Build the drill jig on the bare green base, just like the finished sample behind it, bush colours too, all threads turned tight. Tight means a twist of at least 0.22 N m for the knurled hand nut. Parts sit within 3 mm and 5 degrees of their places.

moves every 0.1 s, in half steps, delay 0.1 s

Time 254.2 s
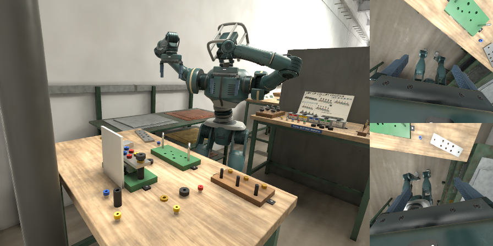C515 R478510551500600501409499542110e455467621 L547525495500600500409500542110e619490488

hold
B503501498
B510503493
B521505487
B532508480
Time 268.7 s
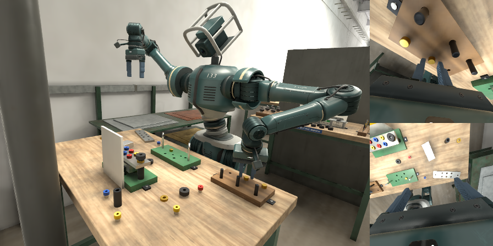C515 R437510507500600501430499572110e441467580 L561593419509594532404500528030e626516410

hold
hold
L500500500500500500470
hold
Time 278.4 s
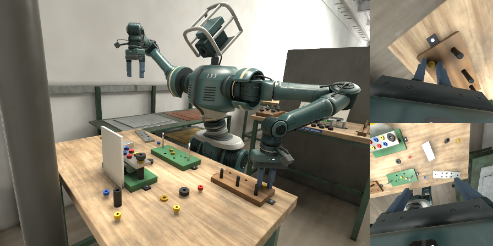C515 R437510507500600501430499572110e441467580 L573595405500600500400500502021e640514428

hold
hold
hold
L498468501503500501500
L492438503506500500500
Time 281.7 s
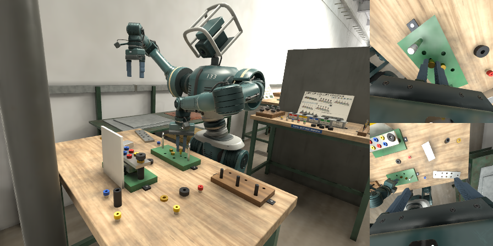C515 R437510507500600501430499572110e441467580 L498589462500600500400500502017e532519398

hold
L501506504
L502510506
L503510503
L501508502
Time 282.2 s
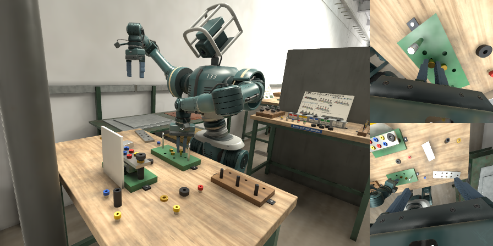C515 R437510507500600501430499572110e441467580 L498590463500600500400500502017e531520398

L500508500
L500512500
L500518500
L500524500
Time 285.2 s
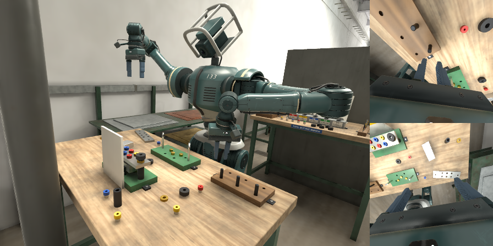C515 R437510507500600501430499572110e441467580 L537578421500598518400500502025e610517397

L503522497
L500508500
L500502500
hold
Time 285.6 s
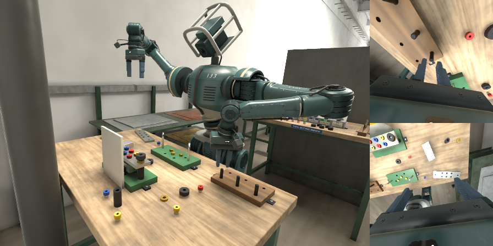C515 R437510507500600501430499572110e441467580 L538584420500598517400500502025e610517398

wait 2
L499512504
L500522506501500502500
L499526504
L501524502
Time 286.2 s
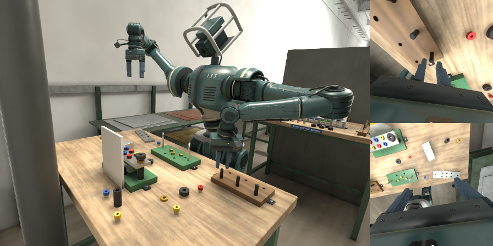C515 R437510507500600501430499572110e441467580 L538586420500598517400500502025e610518397

L500518500
L500512500
hold
L500502500
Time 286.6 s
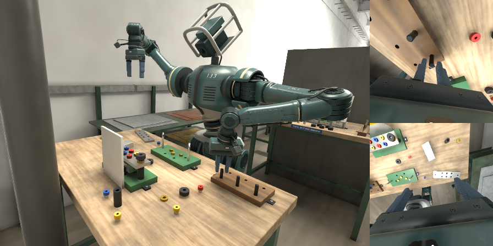C515 R437510507500600501430499572110e441467580 L538590420500598517400499502025e610519397

hold
L500500500500500500475
hold
hold
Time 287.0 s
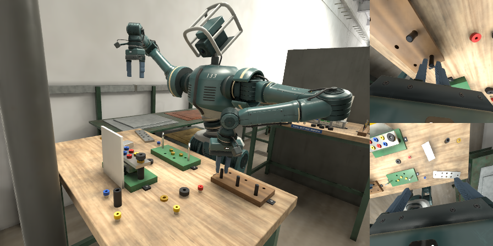C515 R437510507500600501430499572110e441467580 L538590420500598517400499502016e610519397

hold
hold
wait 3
L500476500
L494456500
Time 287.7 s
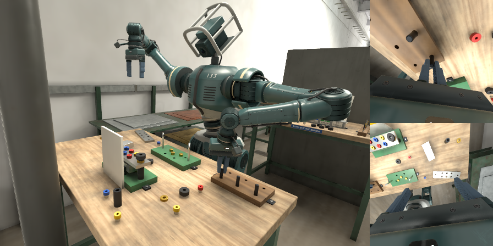C515 R437510507500600501430499572110e441467580 L538590421500598518400499502011e610519397

L465454508
L432466518
L409480524
L399490527e377496459
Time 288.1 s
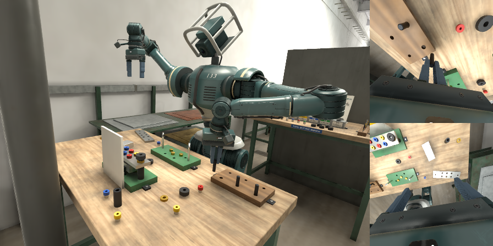C515 R437510507500600501430499572110e441467580 L528581423500598517400500502011e603518394

L396494530e372492469
L398494534
L403494543
L409494554
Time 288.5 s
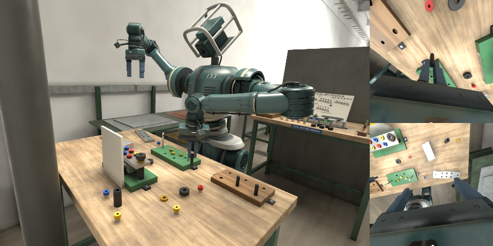C515 R437510507500600501431499572110e441467580 L507580430500598517400500502011e576517387

L418496567
L428496579500500500500
L440494589
L451494594e404496530
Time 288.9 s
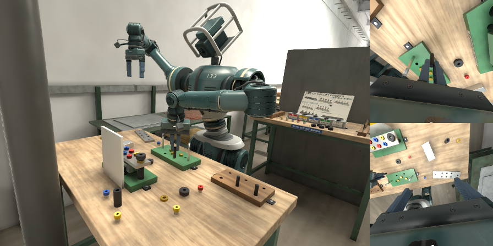C515 R437510507500600501430499572110e441467580 L490579445501599517400500502011e552518389

L456498596e407494537
L456504592
L466518571
L480530545
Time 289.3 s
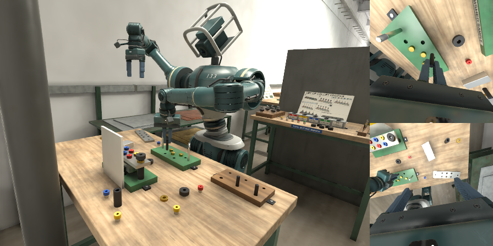C515 R437510507500600501430499572110e441467580 L481579465501599517400500502011e532517398

L490526520
L498516505
L500508500
hold
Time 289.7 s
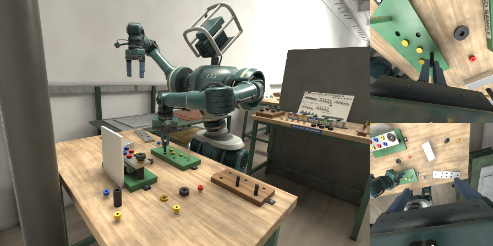C515 R437510507500600501430499572110e441467580 L479584469500599517400500502011e526520402

hold
L499500498
hold
hold
hold
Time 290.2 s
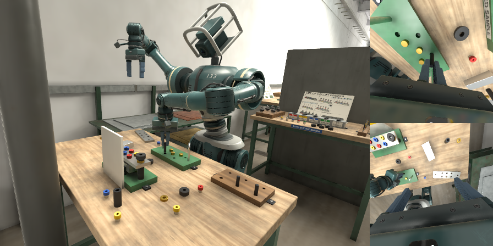C515 R437510507500600501430499572110e441467580 L479584468500599517400500502011e526521401

L501502504
L502506506
L502508506
L501506502
L500508500
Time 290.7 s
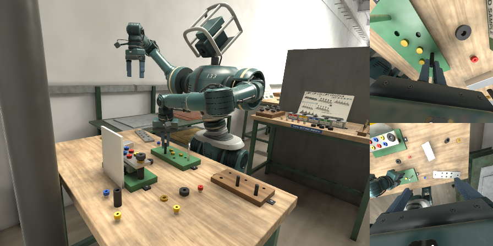C515 R437510507500600501430499572110e441467580 L480585469500599517400500502011e526521402

L500512500
L500520500
L500526500
L500520500
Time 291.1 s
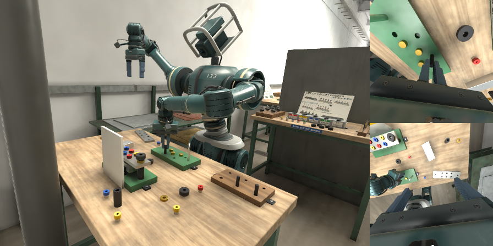C515 R437510507500600501430499572110e441467580 L480589469500599517400500502011e526523402

hold
hold
L500504500500500500510
L500504500500500500508
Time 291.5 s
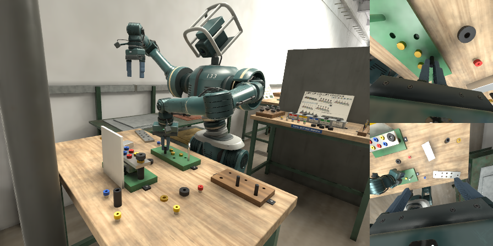C515 R437510507500600501430499572110e441467580 L480590469500599517400500502012e526524402

hold
L500498500
hold
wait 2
L500480500
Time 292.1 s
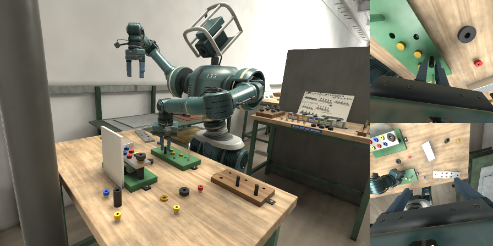C515 R437510507500600501430499572110e441467580 L480591469500599517400500502019e525524402

L504460492500500500505
L517456464
L535466432
L547478411
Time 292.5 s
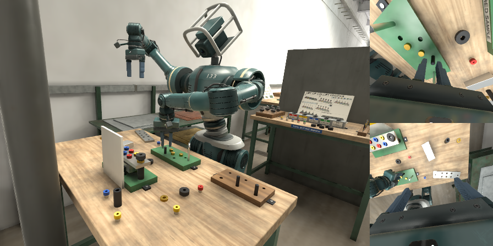C515 R437510507500600500430500572110e441467580 L482583464500599517400500502024e528521400

L553488403
L554494400
L556496402
L561494404e609484478
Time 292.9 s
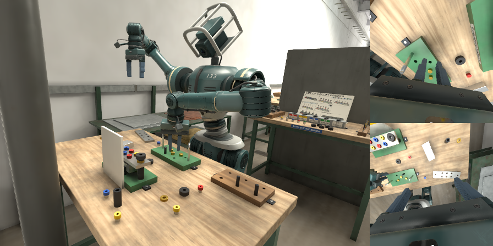C515 R437510507500600501430500572110e441467580 L493581444500598517400500502024e549518390

L570494410
L580494421
L588494431
L596494441
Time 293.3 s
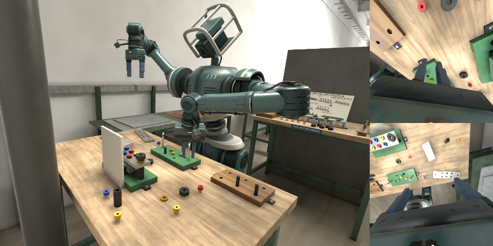C515 R437510507500600500430500572110e441467580 L508579426500598518400499502024e573516387

L602494451
L604494457
L604494459
L607498460
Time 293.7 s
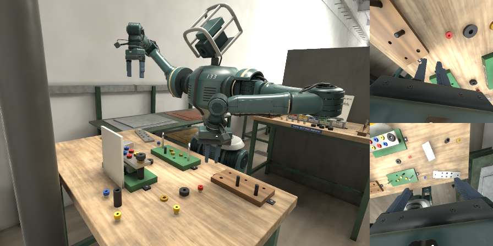C515 R437510507500600501430500572110e441467580 L529578415500598518400499502024e600517392

L603504461
L580518469
L552530479
L524528489
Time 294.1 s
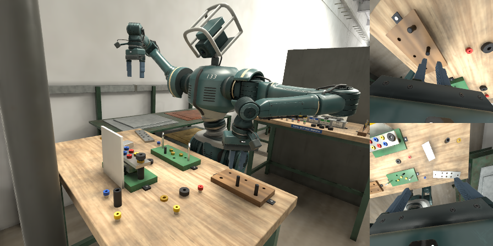C515 R437510507500600500430500572110e441467580 L548580408500598518400499502024e621517405

L508516497
L500508500
hold
L500502500
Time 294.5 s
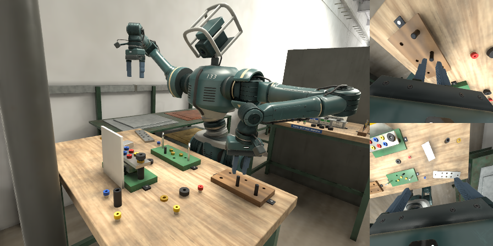C515 R437510507500600501430499572110e441467580 L550584407500598517400500502024e623517407

hold
hold
L499512503
L499524504
L501528504
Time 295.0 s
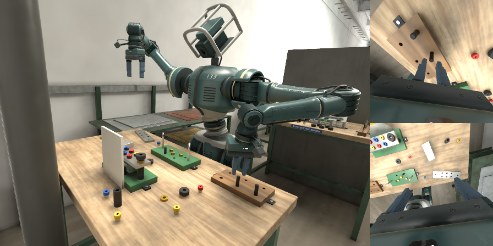C515 R437510507500600501430499572110e441467580 L550585408500598518400500502024e623517407

L501524502
L500518500
L499512498
L500506500
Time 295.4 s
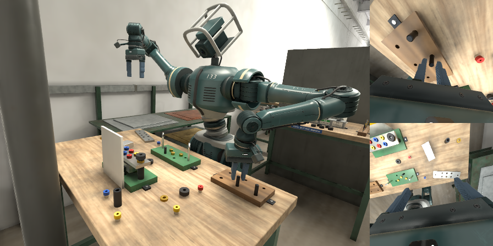C515 R437510507500600501430499572110e441467580 L550590408500598517400500502024e622518406

hold
hold
L500500500500500500476
hold
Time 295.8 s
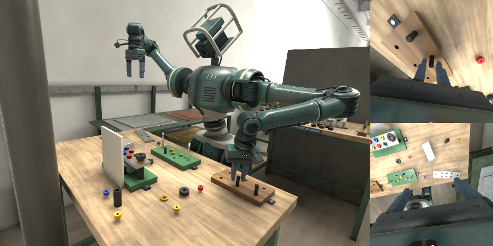C515 R437510507500600501430499572110e441467580 L550591408500598517400500502023e622518406

hold
hold
hold
hold
L500476500
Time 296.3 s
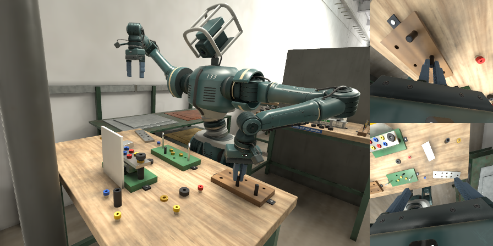C515 R437510507500600501430499572110e441467580 L550591408500598517400500502011e622518406

L495454504
L472448523
L445456543e456494460
L425468558e427492443
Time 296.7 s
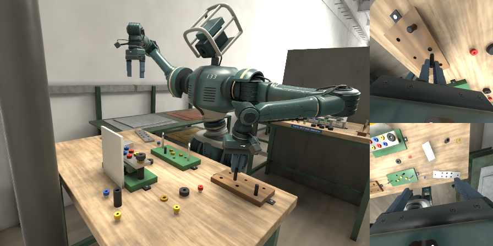C515 R437510507500600501430499572110e441467580 L546582411500599517400500502011e622517406

L417476565e408492437
L416482568e398494441
L416482568e386494449
L417482570e379490458
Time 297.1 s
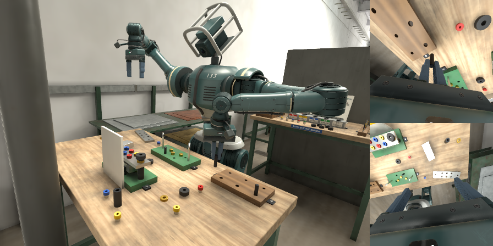C515 R437510507500600501431499572110e441467580 L529577425501599517400500502011e603516394

L416480568e370488470
L414482569
L414482569
L416484568
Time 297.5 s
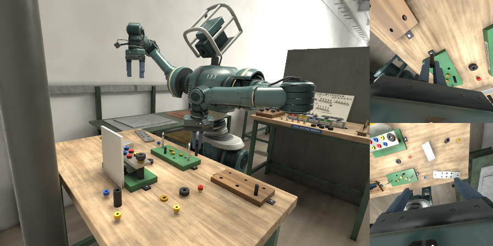C515 R437510507500600501431499572110e441467580 L512573439501599517400501502011e576514387

L416490568
L421512564e388502520
L431534556e403514526
L456552537e438524518
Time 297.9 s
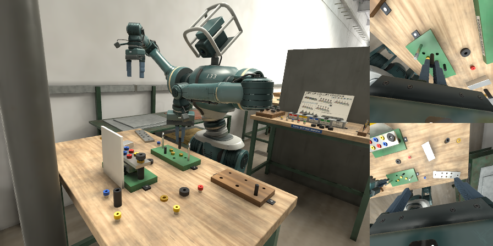C515 R437510507500600501430499572110e441467580 L495574453501599517400501502011e549513390

L480558516
L494544502
L499522498
L500510500
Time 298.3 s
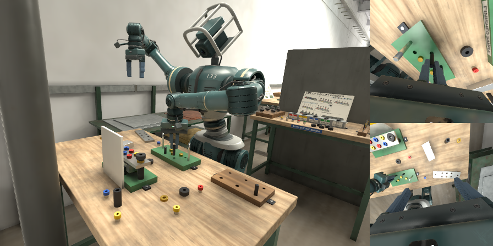C515 R437510507500600501430499572110e441467580 L490583457500598517400500502011e540518393

hold
hold
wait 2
L501506504
L503510508
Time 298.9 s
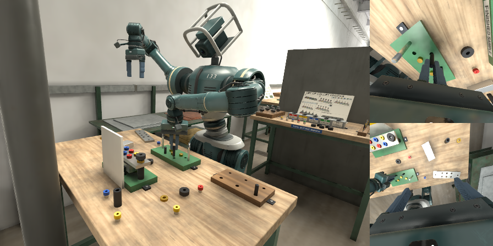C515 R437510507500600501430499572110e441467580 L490584457500599517400500502011e540519393

L502510506
L501508502
L500510500
L500512500
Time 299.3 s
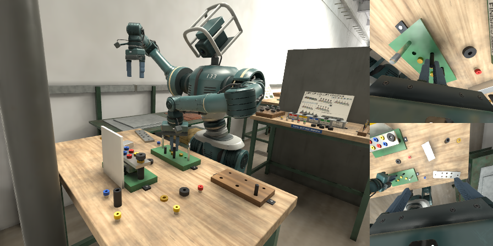C515 R437510507500600501430499572110e441467580 L491586458500599517400500502011e540520394

L500520500
L500526500
L500520500
hold
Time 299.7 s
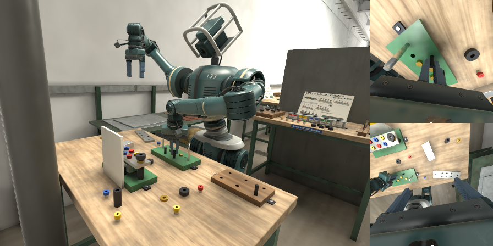C515 R437510507500600501430499572110e441467580 L491590458500599517400500502011e540522394

hold
L500504500500500500510
L500504500500500500508
hold
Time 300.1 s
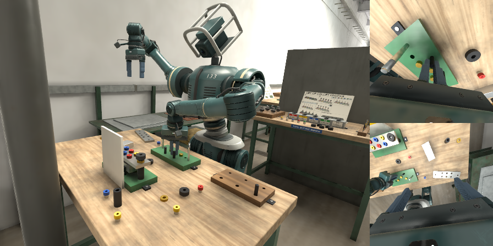C515 R437510507500600501430499572110e441467580 L491591458500599517400500502011e540523394

hold
hold
hold
R494532494500498500460 L502480499
R486568486500494500460 L504460492500500500505
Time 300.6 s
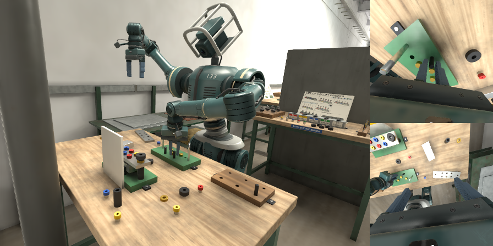C515 R437510507500600500430499572110e441467580 L491591458500599517400500502019e540523394

R480596479500492500460 L517456464498500501500
R477604478500490500466 L535466430496500499500
R479610476500490500500 L550478408496498499500
R479610476498490501500 L554488400496500499500
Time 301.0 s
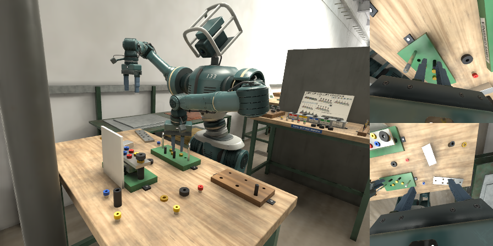C515 R433530503500600501426499567078e436471577 L496583448500599515400500502024e548518391

R477610476498492501500 L555494398494500500500e607484485
R477610476498492501500 L555494398493500498500e605484492
R477610476500490500500 L563494401493500498500e604490501
R477610476500490500500 L571496407493500498500e610494510
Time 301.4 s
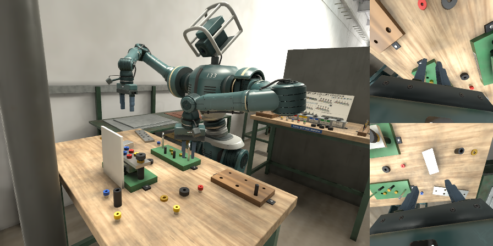C515 R428554498500600500422500563066e429475570 L507581427500599512400500502024e570515387

R477610476498490501500 L581494416494500500500e611496520
R477608478498492501500 L589494428494500500500e614500529
R484592484498492501500 L596492441493500498500
R490574491 L603496451495500498500
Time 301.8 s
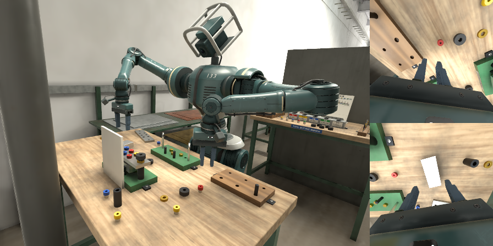C515 R423576493501600501418500557066e423482558 L525580410499600507400499502024e595514391

R494546496 L607494454493500498500
R497522499 L607494456494500500500
R500508500 L607496456494500500500
L602502460495500498500
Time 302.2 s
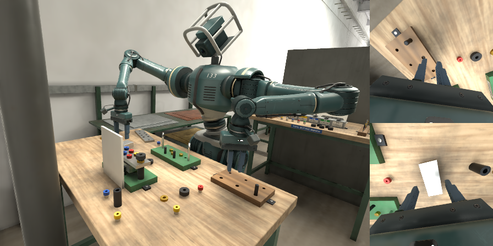C515 R422585492500600500417500556066e420486553 L547579400499600503400499502024e619516403

R499502498 L580518469495500498500
L554530479e532510542
L526528489
L507516495
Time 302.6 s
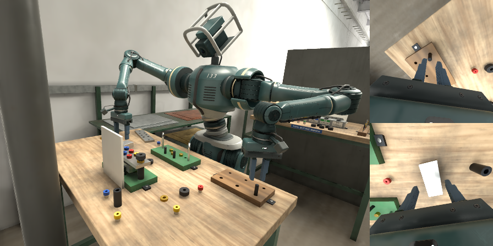C515 R422586492500600500417500556066e420487553 L562583394500600501400500502024e632517416

L500508500
hold
L500502500
hold
hold
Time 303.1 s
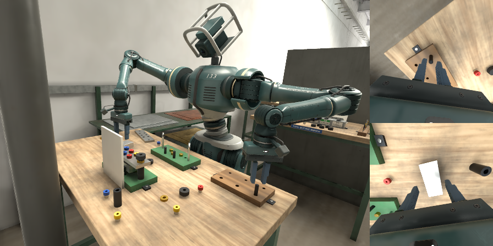C515 R422585492500600500417500556066e420487553 L562584394500600501400500502024e632518417

hold
L501510502498500501500
L501522504
L501526504
L500524500
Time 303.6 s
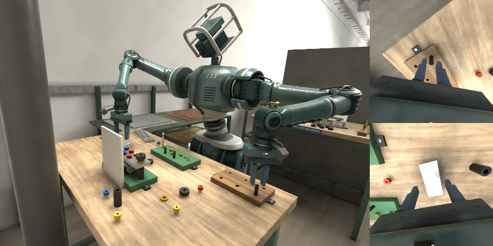C515 R422585492500600500417500556066e420487553 L562587394500600500400500502024e632518417

L500518500
L500512500
L500506500
hold
